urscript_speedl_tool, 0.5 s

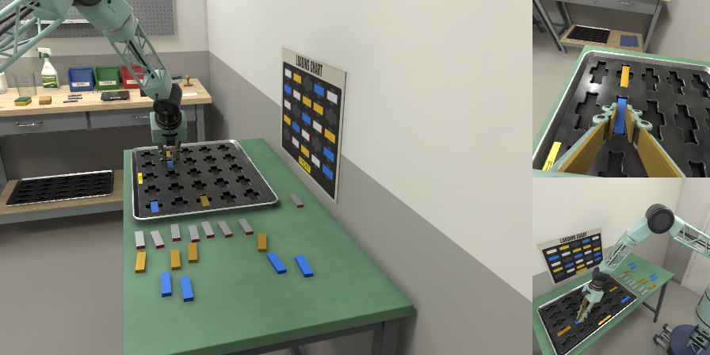R -368 616 1624, -16 82 55, 96 0 27, 21. Base. Camera 651, 0 39 92, 100 0 0

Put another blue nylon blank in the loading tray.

speedl(in_tool([0.000, 0.000, -0.001, 0.00, 0.00, 0.00]), a=5)
rq_move(203)
set_base([0.000, 0.000, 0.000])
